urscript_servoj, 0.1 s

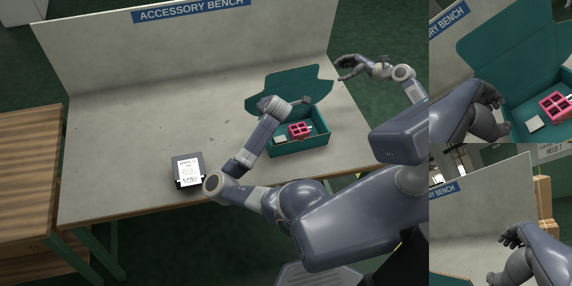R joints 46 58 -54 65 87 -44 16, 698 -224 196, 27 79 -54, 96 -21 18, 60, tips 15 9 125, 21 84 125, 4 84 125, -13 85 122, -28 87 109. L joints 32 62 -64 100 36 -84 50, 563 94 170, 8 -15 -99, -100 2 -9, 31, tips 15 -23 124, 21 -69 125, 4 -69 125, -12 -70 122, -27 -72 109. Torso joints 543. Base. Camera -253 455 1172, 60 -9 -79, -23 -97 -6
servoj([0.7998, 1.0161, -0.9375, 1.1312, 1.5270, -0.7632, 0.2762]) # right
rq_move(96) # right
set_thumb([0.015, 0.009, 0.125]) # right
set_index([0.021, 0.084, 0.125]) # right
set_middle([0.004, 0.084, 0.125]) # right
set_ring([-0.013, 0.085, 0.122]) # right
set_little([-0.028, 0.087, 0.109]) # right
servoj([0.5657, 1.0848, -1.1133, 1.7424, 0.6230, -1.4702, 0.8729]) # left
rq_move(173) # left
set_thumb([0.015, -0.023, 0.124]) # left
set_index([0.021, -0.069, 0.125]) # left
set_middle([0.004, -0.069, 0.125]) # left
set_ring([-0.012, -0.070, 0.122]) # left
set_little([-0.027, -0.072, 0.109]) # left
set_torso([0.543])
set_base([0.000, 0.000, 0.0000])

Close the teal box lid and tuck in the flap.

servoj([0.7993, 1.0170, -0.9376, 1.1297, 1.5271, -0.7632, 0.2757]) # right
rq_move(97) # right
servoj([0.6531, 1.0913, -1.0027, 1.7675, 0.7377, -1.4181, 0.7758]) # left
rq_move(195) # left
set_thumb([0.015, -0.033, 0.123]) # left
set_index([0.021, -0.064, 0.125]) # left
set_middle([0.004, -0.066, 0.125]) # left
set_ring([-0.012, -0.068, 0.122]) # left
set_little([-0.027, -0.069, 0.109]) # left
set_base([0.000, 0.000, -0.0002])
